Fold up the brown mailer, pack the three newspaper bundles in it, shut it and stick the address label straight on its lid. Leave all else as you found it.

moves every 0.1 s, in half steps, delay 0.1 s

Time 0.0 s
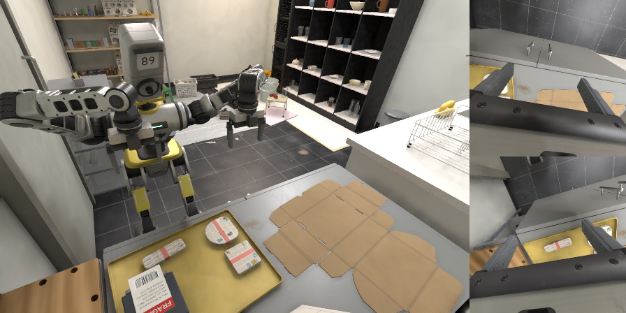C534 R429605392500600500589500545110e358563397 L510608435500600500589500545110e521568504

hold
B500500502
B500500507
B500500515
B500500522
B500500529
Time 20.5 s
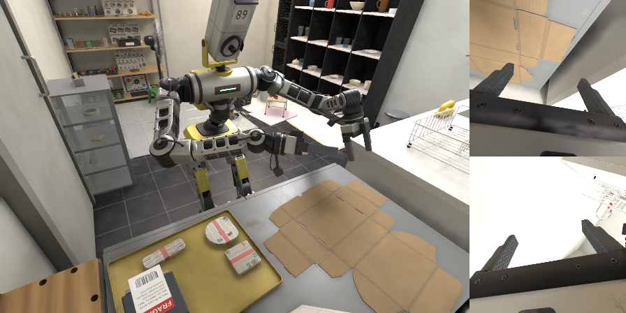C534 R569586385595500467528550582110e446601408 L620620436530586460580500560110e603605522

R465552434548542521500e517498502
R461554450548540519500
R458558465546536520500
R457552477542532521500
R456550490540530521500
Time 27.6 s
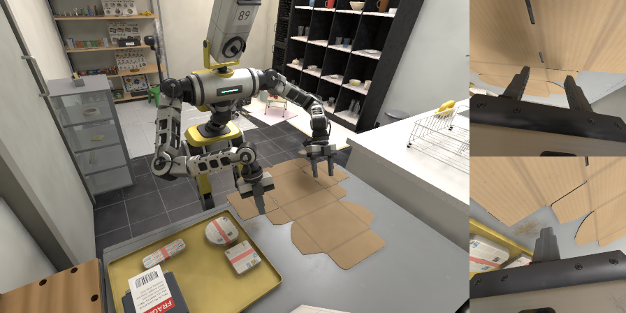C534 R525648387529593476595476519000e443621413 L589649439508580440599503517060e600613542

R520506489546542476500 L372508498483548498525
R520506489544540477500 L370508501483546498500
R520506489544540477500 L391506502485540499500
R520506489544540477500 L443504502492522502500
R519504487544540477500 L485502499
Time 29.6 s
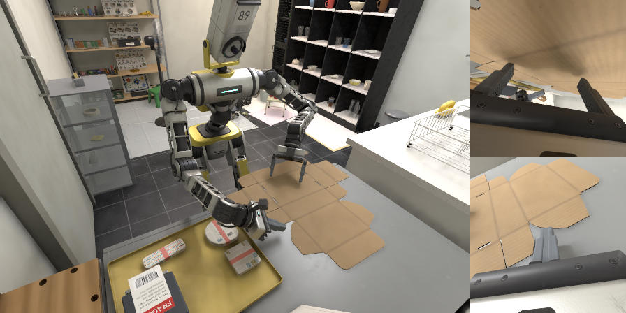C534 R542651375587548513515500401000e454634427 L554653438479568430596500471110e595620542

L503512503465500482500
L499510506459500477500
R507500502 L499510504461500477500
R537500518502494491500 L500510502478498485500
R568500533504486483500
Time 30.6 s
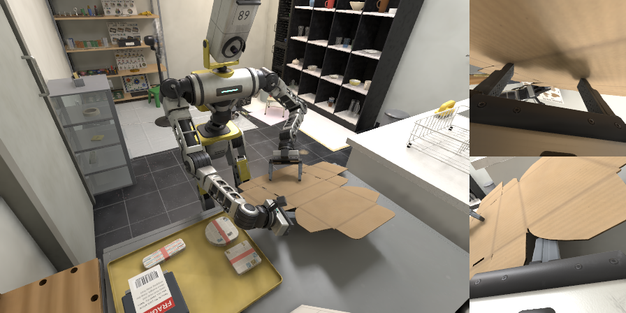C534 R558647386588535533535500406000e467626426 L553655439487548413594479474110e587625555

R485466524500482500500 L506522499540500519500
R481468533500478500500 L502524501530500515500
R477474543500474500500
R477484549500474500500
R475496551502474500500 L499522504510498506500
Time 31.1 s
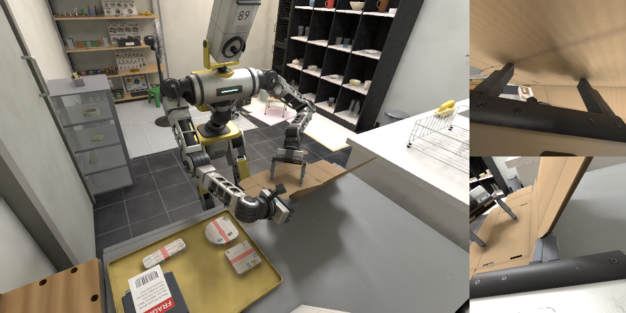C534 R553639394579535550554499416000e466625424 L555655438482563424595492471110e594620545

R477510551499478504500
R477522551498486507500e477528516
R477526549500498502500
R476526545504504499500 L503520503
R478530545504504499500
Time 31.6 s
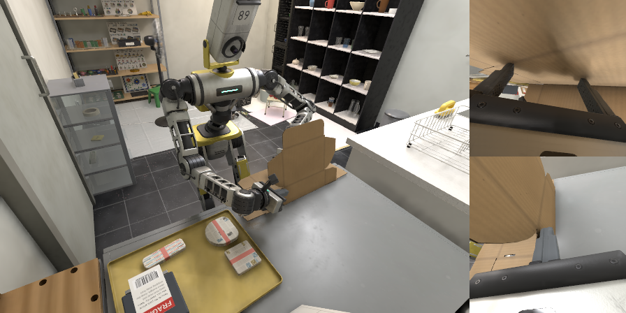C534 R547641407573535558563499422000e461632428 L554655438481563425596495471110e594620545

R483530539
R490520525
R497512513
L501520504507500502500
hold
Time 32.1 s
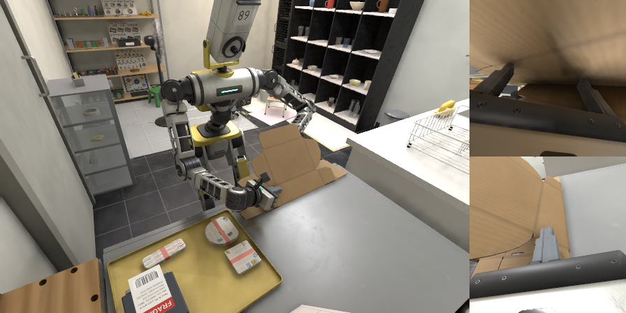C534 R543644413575534557561499421000e456639435 L554655438481563425596494471110e594620545

hold
R502508501
R511498485501498504500
R519486469499498504500
R524488457499500504500
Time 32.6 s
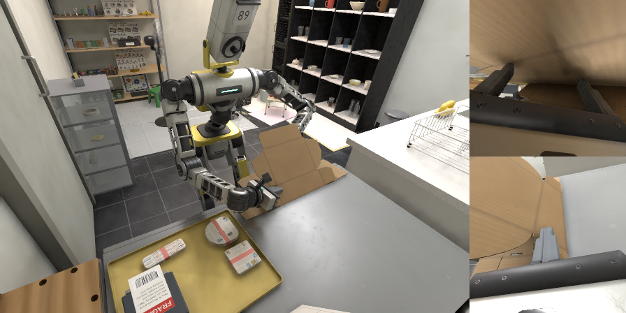C534 R545643411574534558562500422000e457638434 L554655438481563425596495471110e594620545

R524498455
R521506460
R517508469
R513510476
R509510479
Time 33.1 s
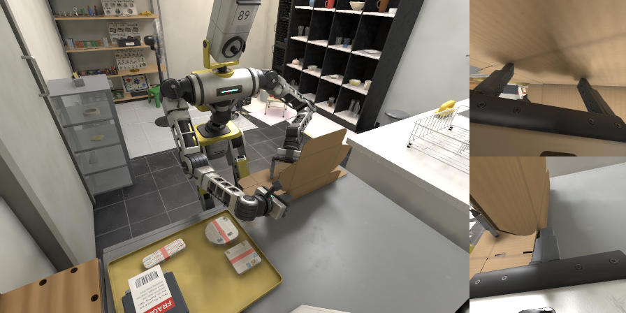C534 R550643401573536558562500422000e464628426 L554655438481563425596495471110e595620545

R510510481
R501512479498502500500
R462512462495510505500
R418508444494518510500
R399506440493522514500
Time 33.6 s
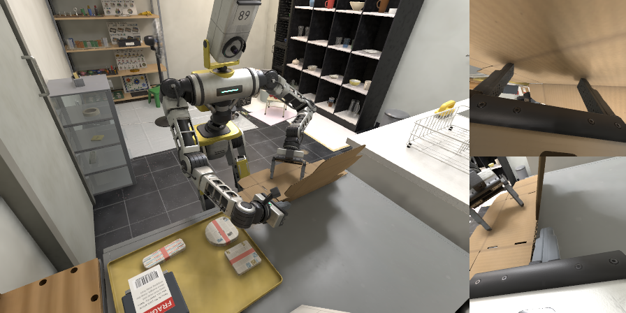C534 R545645393575539553558500419000e464625423 L554655438481563425596495471110e595620545

R404506453492522516513
R423504488492526518500
R441500521491530523500
R451498545490530527514 L503512503509498502500
R458496566489530530500 L503500503514498505500
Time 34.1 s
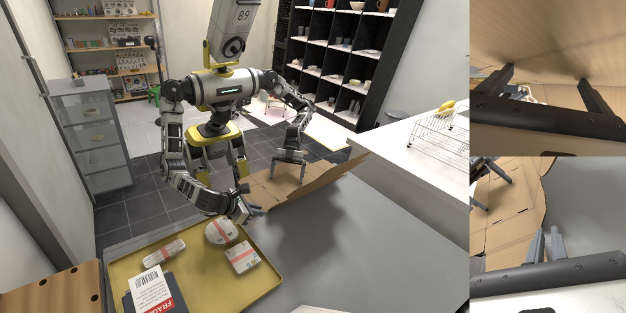C534 R523646389577557530535501406026e443636427 L554655438481563425596495471110e595620545

R470494571484520527507 L506482509514500507500
R490494560478494520500 L516464525
R508500543474468512504 L520462530
R520502530471450509500 L511480518
R524504523469442508504
